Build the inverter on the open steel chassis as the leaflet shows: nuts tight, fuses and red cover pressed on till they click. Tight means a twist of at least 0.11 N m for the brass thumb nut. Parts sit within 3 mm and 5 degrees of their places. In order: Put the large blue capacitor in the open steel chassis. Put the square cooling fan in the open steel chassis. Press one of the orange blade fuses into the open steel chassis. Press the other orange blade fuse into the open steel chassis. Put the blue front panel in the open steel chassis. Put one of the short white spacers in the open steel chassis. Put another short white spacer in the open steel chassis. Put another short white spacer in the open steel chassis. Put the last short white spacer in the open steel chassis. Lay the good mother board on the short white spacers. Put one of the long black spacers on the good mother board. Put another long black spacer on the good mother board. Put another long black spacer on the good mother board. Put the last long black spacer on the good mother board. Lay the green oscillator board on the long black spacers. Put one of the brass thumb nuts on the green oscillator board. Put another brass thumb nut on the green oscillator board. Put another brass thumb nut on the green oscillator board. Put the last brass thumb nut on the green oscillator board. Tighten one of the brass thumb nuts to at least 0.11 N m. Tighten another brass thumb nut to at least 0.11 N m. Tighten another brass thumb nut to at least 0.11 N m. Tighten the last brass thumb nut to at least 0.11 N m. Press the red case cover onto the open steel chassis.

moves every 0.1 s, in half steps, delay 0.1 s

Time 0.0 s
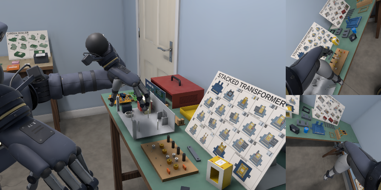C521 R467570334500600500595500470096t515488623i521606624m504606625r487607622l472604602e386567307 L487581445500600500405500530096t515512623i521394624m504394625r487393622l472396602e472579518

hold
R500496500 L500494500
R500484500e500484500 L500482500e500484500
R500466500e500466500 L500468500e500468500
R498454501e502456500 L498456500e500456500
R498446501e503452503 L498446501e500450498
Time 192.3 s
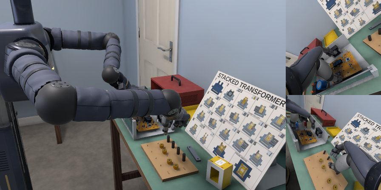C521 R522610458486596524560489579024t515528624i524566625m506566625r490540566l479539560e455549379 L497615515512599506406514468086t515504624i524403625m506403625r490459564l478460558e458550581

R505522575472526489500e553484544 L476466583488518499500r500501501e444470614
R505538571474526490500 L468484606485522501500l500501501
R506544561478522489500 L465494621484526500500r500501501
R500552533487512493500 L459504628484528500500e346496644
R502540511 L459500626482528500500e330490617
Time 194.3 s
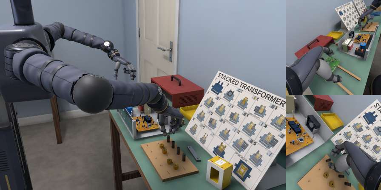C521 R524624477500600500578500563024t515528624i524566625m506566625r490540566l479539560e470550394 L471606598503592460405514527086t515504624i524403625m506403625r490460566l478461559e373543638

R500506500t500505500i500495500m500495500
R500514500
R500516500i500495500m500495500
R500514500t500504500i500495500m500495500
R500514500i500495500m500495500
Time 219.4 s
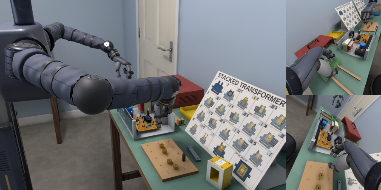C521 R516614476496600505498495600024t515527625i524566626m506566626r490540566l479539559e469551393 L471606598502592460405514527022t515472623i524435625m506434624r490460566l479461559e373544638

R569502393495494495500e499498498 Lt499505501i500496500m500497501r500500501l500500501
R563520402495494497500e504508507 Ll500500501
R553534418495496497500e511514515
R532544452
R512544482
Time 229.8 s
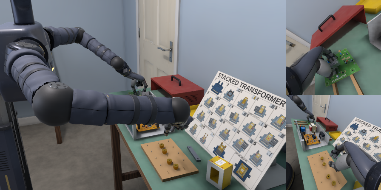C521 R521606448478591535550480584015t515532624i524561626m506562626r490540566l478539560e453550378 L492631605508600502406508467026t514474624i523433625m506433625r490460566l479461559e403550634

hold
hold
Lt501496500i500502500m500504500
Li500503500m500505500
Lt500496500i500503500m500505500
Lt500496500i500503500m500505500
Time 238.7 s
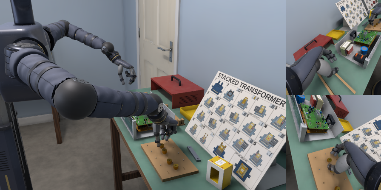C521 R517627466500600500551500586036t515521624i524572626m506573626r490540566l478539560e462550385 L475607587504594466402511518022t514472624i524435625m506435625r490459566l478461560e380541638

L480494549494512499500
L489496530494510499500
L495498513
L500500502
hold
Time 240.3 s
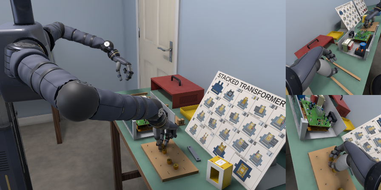C521 R517632466500600500551500586012t515530625i524557626m506558626r490540566l478539560e463552386 L471606598502592460405514527022t514472624i524435625m506435625r490459566l478461560e373543638

Rt501505499i499498499m500498499
Rt501511497i498496497m500497497r500500498l501500498
Rt501514497i499495498m500497497r500500497
R500498500t501512497r500500497l501501497
R500488500m499495498r500500497
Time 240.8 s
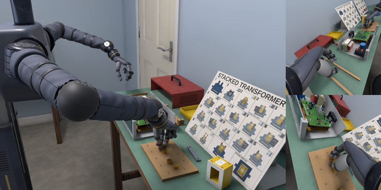C521 R517632466500600500551500586010t515532624i524557626m507558625r490540564l479539558e463552386 L471606598502592460405514527022t514472624i524435625m506435625r490459566l478461560e373543638

R500476500i498494498r500500497l501500498
R498464500r500500497l500500498
R500452502r500500497l500500498
R497432512500494502500t502511497r500500497l500500498
R496422524500484502500m500494497r500501497l500501498
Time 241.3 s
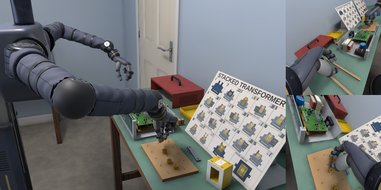C521 R517623467500600500550500586010t514532624i523556626m506558625r490540560l479540554e461549385 L471606598502592460405514527022t514472624i524435625m506435625r490459566l478461560e373543638

R490446551500468500500t502512496i499493497l500501498
R486482575500454500500t502513496m500493497r500501498l500501498e547500546
R486500585500446500500t502514495i499492497r500501499e555506561
R485502587500444500500l500501499e555512569
R483500586500444500500t502514496r499501499e552514574 Le498504500
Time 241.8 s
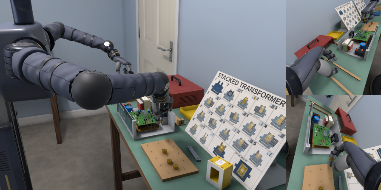C521 R514613484500600500514500599008t514533624i524556625m506557625r490542557l478541551e470548393 L471606598502592460405514527022t514472624i524435625m506435625r490459566l478461560e373543638

R483498586500446500500r499501499e550518582
R483498586500446500500e546520589
R483500586502446500500e541518594
R484500585502446500500e537514602
R484500585500446500500e531514610
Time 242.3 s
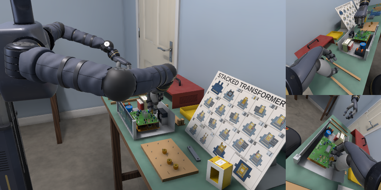C521 R509613508500600500462500593008t514533624i525556625m506557625r490542556l478542551e483552416 L471606598502592460405514527022t514472624i524435625m506435625r490459566l478461560e373543638

R484500585500446498500e524510615
R484500583500446498500
R486500575500452500500
R487504561500462500500
R492520535500476498500
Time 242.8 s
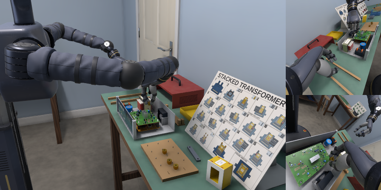C521 R505614530500600500423499564008t514533624i525556625m506557625r490542556l478542551e489555447 L471606598502592460405514527022t514472624i524435625m506435625r490459566l478461560e373543638

R497532512
R500524500
hold
Rt504513496i497491497r500501500
hold
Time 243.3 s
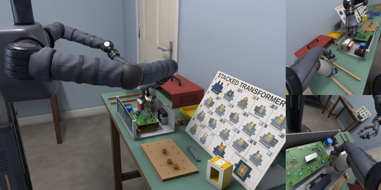C521 R505618533500600501419500558008t514533624i525556625m506557625r490542556l478542551e488558456 L471606598502592460405514527022t514472624i524435625m506435625r490459566l478461560e373543638

hold
hold
hold
R500504498
R499508498
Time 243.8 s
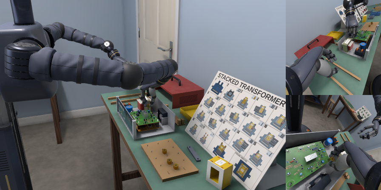C521 R505618533500600501419500558008t515533624i524557626m506556625r490543556l478542551e488558455 L471606598502592460405514527022t514472624i524435625m506435625r490459566l478461560e373543638

R499508498
R499506498
R500504500
R500502500
hold
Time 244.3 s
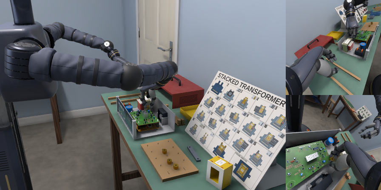C521 R504620533500600500419500558008t515533624i524557626m506556625r490543556l478542551e488559455 L471606598502592460405514527022t514472624i524435625m506435625r490459566l478461560e373543638

hold
R500504500
R500506500
R500504500t501513496m500495498
R500502500500506500500
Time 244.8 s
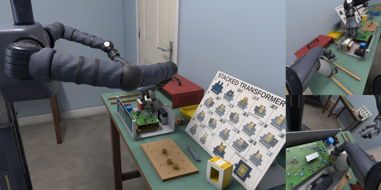C521 R504621533500600500419500558009t515533624i524557626m506556625r490543556l478542551e487560455 L471606598502592460405514527022t514472624i524435625m506435625r490459566l478461560e373543638

R500500500500538500500e505492460
R500498500500574500500
R502498500500590500500
R502498500500590500500e502468431
R501498502502578500500e504448456
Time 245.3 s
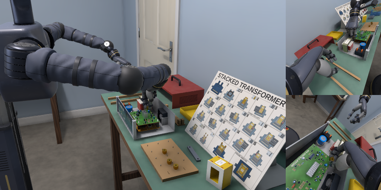C521 R504621533500600499461501592008t514533624i524556626m506557625r490543556l478542551e488558443 L471606598502592460405514527022t514472624i524435625m506435625r490459566l478461560e373543638

R501498502502568500500
R501498502500562500500
R501498502500558500500
R500500502500554500500e500486498 Le500502500
R500500502500552500500t504514496e497534487
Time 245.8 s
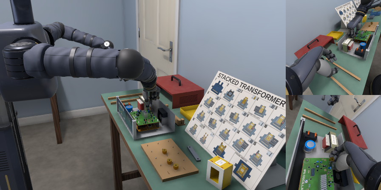C521 R504621533500600499521501598009t513532624i524555625m506557625r490543556l478542551e489544437 L471606598502592460405514527022t514472624i524435625m506435625r490459566l478461560e373543638

R500500502500562500500e493570486
R501498502500580500500
R501498502500570500500
R501498502500536498500
hold
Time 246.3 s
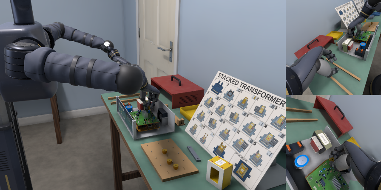C521 R504621533500600500571500570009t513532624i523555625m506556625r490543556l478542551e488555436 L471606598502592460405514527022t514472624i524435625m506435625r490459566l478461560e373543638

hold
Rt504511497i499495498m500497499
R501498502500498502500t501504499i500498499m500499499
Rt500499500i500501500m500501500
R502498500498498500500t500498500i500502500m500502500
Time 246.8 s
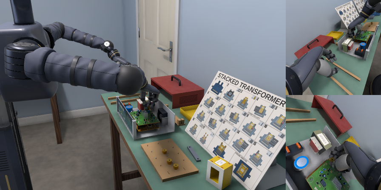C521 R505621534500600500571500570010t513531625i524555625m506557625r490543556l478542551e488556437 L471606598502592460405514527022t514472624i524435625m506435625r490459566l478461560e373543638

R500500500t500498500i500504500m500504500
Rt501497500i500505500m500505500
Rt502497499i500508500m500506500r500498503l500498504
Rt502499500r500499503l500499503
R500496498i500506500m500504500r500498506l501498505
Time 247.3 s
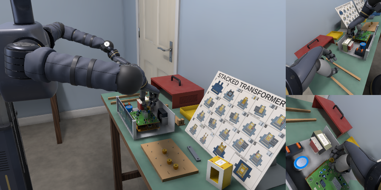C521 R505621534500600500571500570022t514526624i524562625m506563625r490542558l478541553e488556437 L471606598502592460405514527022t514472624i524435625m506435625r490459566l478461560e373543638

R501478496t501495500i500509500m500508500r500499504l501500503
R501458488l500500503
R508454450m500505500r500500502l500500502
R517460412500498500500r500500502
R522478384501496502500r500500502l501500501
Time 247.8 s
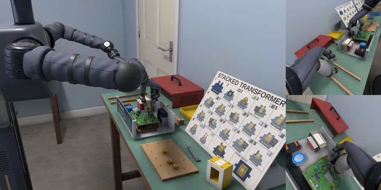C521 R506613526501600499571500571035t515522624i524572625m506572625r490541563l478540558e488552431 L471606598502592460405514527022t514472624i524435625m506435625r490459566l478461560e373543638

R525494372501494502500r500500502l501500501
R525500370e448482383
R525500372500496500500l500499501e441478393
R525500372498496500500
R523502372498496501500
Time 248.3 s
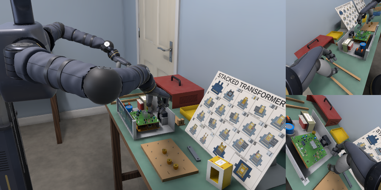C521 R512611491500600500568499574036t515521624i524572625m506572625r490541566l479539559e475547400 L471606598502592460405514527022t514472624i524435625m506435625r490459566l478461560e373543638

R525504370500496502500
R524512374500496500500
R518544399500496500500
R515574430e478508482
R509572463e498508500
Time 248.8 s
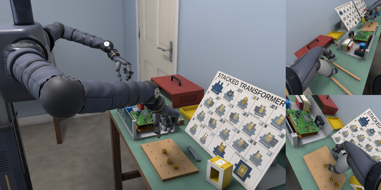C521 R518618460500600501565500576036t515521624i524572625m506572625r490541566l478539559e457547381 L471606598502592460405514527022t514472624i524435625m506435625r490459566l478461560e373543638

R505552489e505514505
R500530500
hold
hold
hold
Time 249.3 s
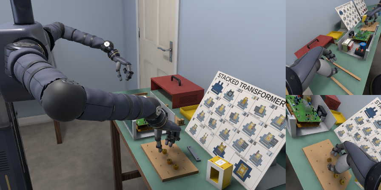C521 R519628457500600500565500576036t515521624i524572625m506572625r490541566l478539559e457549381 L471606598502592460405514527022t514472624i524435625m506435625r490459566l478461560e373543638

hold
R500500500500498500500
hold
hold
R500508500t500504500i500497500m500496500
R500516500t500505500i500496500m500495500
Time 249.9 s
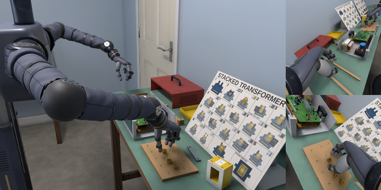C521 R519628457500600500565500576036t515521624i524572625m506572625r490541566l478539559e457549381 L471606598502592460405514527022t514472624i524435625m506435625r490459566l478461560e373543638

R500520500i500496500m500495500
R500518500t500504500i500496500m500495500
R500512500t500503500i500496500m500495500
Rt500503500i500496500m500495500
Rt500504500i500496500m500495500
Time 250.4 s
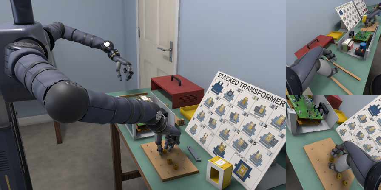C521 R519632457500600500564500576023t515527624i524566625m506564625r490541566l478539559e458551382 L471606598502592460405514527022t514472624i524435625m506435625r490459566l478461560e373543638

Rt500504500i500496500m500495500
Rt500504500i500496500m500495500
Rt500504500i500496500m500495500
Rt499499500i500496500m500500499
Ri500495500m500501499
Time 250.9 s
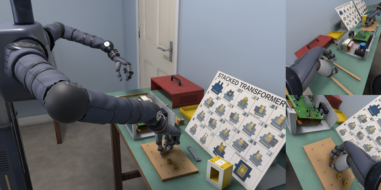C521 R519632457500600500565500576013t516531625i524560625m506558626r490541566l478539559e458551382 L471606598502592460405514527022t514472624i524435625m506435625r490459566l478461560e373543638

R500498500t500504499i500499500m500497499
R500488500t501511498i499499499m500494499r500500499l500500499
R500476500i499499499r500500497l501500497
R499462504500498500500t501511497i499496498m500494497
R498454508500492500500r500500497l501501497
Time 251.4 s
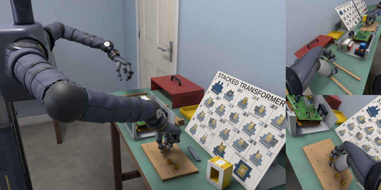C521 R519629457500600500565500576011t516533625i524559625m506557626r490541564l479539558e457550381 L471606598502592460405514527022t514472624i524435625m506435625r490459566l478461560e373543638

R498464524500476500500t500510497i499495498r500500497l501501497
R496480542500460500500
R495490554500450500500t500511497r500500497l500500498
R496492561500444500500l500500498
R495492563500440500500t500512496i499494498m499494497r500501497l500500498e548508549
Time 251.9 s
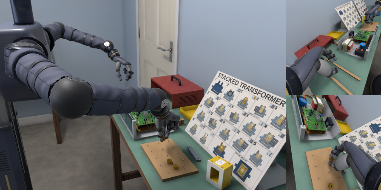C521 R518621465500600500541500591010t516533624i524559625m507557625r490540560l479540554e461549385 L471606598502592460405514527022t514472624i524435625m506435625r490459566l478461560e373543638

R493492562500440500500t500514495m499493497l500501498e552508558
R493492562500440500500i499493498
R493492562500440500500r500501499l500501499
R496492561500440500500t499513496l500501499
R496490561500442500500r499501499
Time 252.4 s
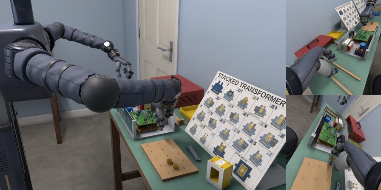C521 R517619483500600500485500599009t517534624i524559625m506556625r490541557l478541551e475552400 L471606598502592460405514527022t514472624i524435625m506435625r490459566l478461560e373543638

R495490563500442500500e540504584
R494492560500442500500t499511497i499495498r500501499e538504591
R495492556500446500500t499512496i499494498e530500588
R497496547500454500500t499511496i499495498
R498502533500470500500t498509498i499496499m500495498
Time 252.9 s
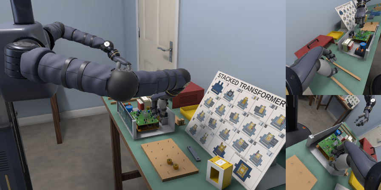C521 R515617499500600500436500576009t516534624i524558625m506556625r490543556l478542551e486554423 L471606598502592460405514527022t514472624i524435625m506435625r490459566l478461560e373543638

R498510518500482500500
R499508506
hold
hold
hold
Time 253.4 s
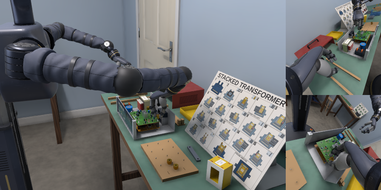C521 R515618504499600500424499565009t516533625i524558625m506557625r490543556l478542551e487556432 L471606598502592460405514527022t514472624i524435625m506435625r490459566l478461560e373543638

R500500500
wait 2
R498504500
R497508497
R499510498
R500508500
R500504500
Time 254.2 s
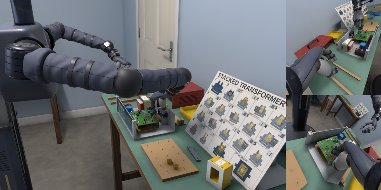C521 R515620504500600500424500565009t516533625i524558625m506557625r490543556l478542551e487556432 L471606598502592460405514527022t514472624i524435625m506435625r490459566l478461560e373543638

hold
hold
R498504500
R500508500
R500506500
R500502500500506500500
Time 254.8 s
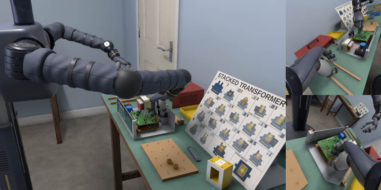C521 R515621504500600500424500565009t516533625i524558625m506557625r490543556l478542551e487557432 L471606598502592460405514527022t514472624i524435625m506435625r490459566l478461560e373543638

R500500500498538500500
R500500502498574500500e486488431
R500500500500590498500
R500500500502590499500
R501500502502580500500t500511496m500494497e485466449
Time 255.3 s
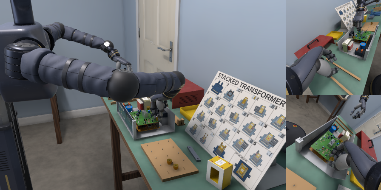C521 R515621504500600499462501592010t515533625i524558625m506556625r490543556l478542551e484555420 L471606598502592460405514527022t514472624i524435625m506435625r490459566l478461560e373543638

R501500502502568500500t500512496m500493497
R501500502500564500500t500514495i499495498
R501500502500560500500t501515495m499493497
R500500502500556500500e497482495
R500500502500554500500i499496499e494518490
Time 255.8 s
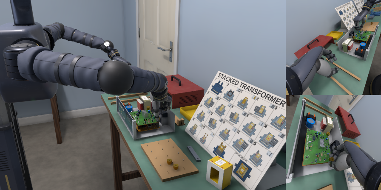C521 R515621504500600499526500596009t515532624i524557625m506556625r490543556l478542551e482545412 L471606598502592460405514527022t514472624i524435625m506435625r490459566l478461560e373544638

R499500504500562500500e490558489
R501500502500576500500e493566502
R503498503502566499500
R503498505500534498500
hold
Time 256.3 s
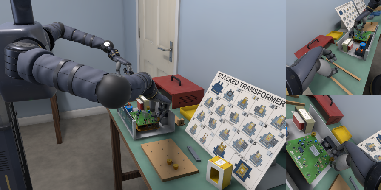C521 R515621504500600500575500566009t515532624i524557625m506556625r490543556l478542551e480555410 L471606598502592460405514527022t514472624i524435625m506435625r490459566l478461560e373543638

hold
R501498502500498500500t501512497i499498499m500495498
R501498502500496500500t500504499i500499500m500498499
Rt500499500i500501500m500501500
Rt500498500i500502500m500502500
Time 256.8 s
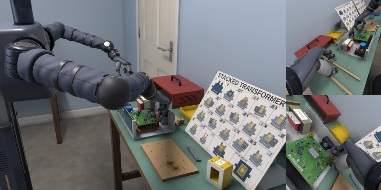C521 R515621504500600501577499564010t514531625i524557625m506556625r490543556l478542551e480556411 L471606598502592460405514527022t514472624i524435625m506435625r490459566l478461560e373543638

Rt500498500i500504500m500504500
Rt500497500i500505500m500505500
Rt501498499i500505500m500507500r500498504l500499504
Rr500499504l500499503
R500498500t501499499i500505500m500505500r500498507l501498505
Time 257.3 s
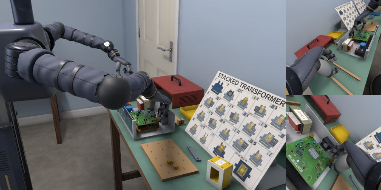C521 R515621505500600500577499564020t514527625i524562625m506562625r490542557l478541551e480556411 L471606598502592460405514527022t514472624i524435625m506435625r490459566l478461560e373543638

R500482500t500495500i500509500m501509500l500500503
R502468492500498500500r500500504l500500503
R505470460500486500500r500500502l500500503
R508482426500470502500m500501500r500500502l500500502
R509492401500462502500
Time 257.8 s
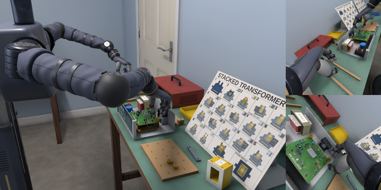C521 R516616501500600500574500567035t515522624i524572625m507572625r490541564l478540557e479553407 L471606598502592460405514527022t514472624i524435625m506435625r490459566l478461560e373543638

R512498392500458500500l501500501
R514500390500458500500r500500501l501499501
R513500394500458500500
R514500392500456500500
R513500386500454500500
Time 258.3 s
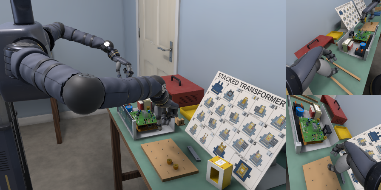C521 R519615473500600500543500590036t514521624i524572625m506572625r490540566l479539559e465548387 L471606598502592460405514527022t514472624i524435625m506435625r490459566l478461560e373543638

R513500386500452500500
R512502390500454502500e486500488
R507524417500464502500
R505552454500480500500
R502560482498490500500
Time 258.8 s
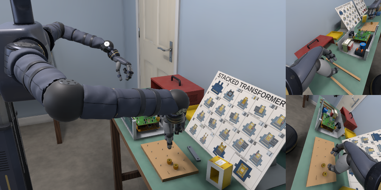C521 R522617444500600501505499600036t514521624i524572625m506572625r490540566l479539559e458550382 L471606598502592460405514527022t514472624i524435625m506435625r490459566l478461560e373543638

R501548494
R500528500
R500510500
hold
hold
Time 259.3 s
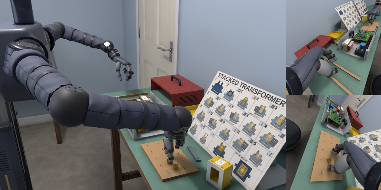C521 R522627441500600500500500600036t514521624i524572625m506572625r490540566l479539559e459554383 L471606598502592460405514527022t514472624i524435625m506435625r490459566l478461560e373543638

hold
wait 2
R500510500t501504500i500496500m500495500
R500518502
R500520502t500504500m500495500
R500516500t500503500i500496500m500495500
